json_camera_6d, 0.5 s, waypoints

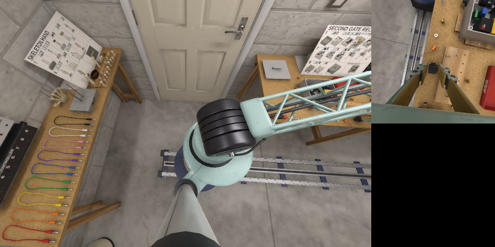R 1117 -46 816, -18 36 92, -1 -93 36, 38. Base. Head -45 69. Camera 1627, 0 -36 -93
{"arm": {"position": [1.117, -0.046, 0.816], "rotation": [-0.983, -0.055, -0.175, -0.013, -0.932, 0.363], "gripper": 0.038}, "base": [0.000, 0.000, 0.000], "head": [-0.787, 1.199]}

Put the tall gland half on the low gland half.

{"arm": {"position": [1.116, -0.041, 0.828], "rotation": [-0.983, -0.055, -0.174, -0.013, -0.932, 0.363], "gripper": 0.038}, "base": [0.000, 0.000, 0.000], "head": [-0.787, 1.199]}
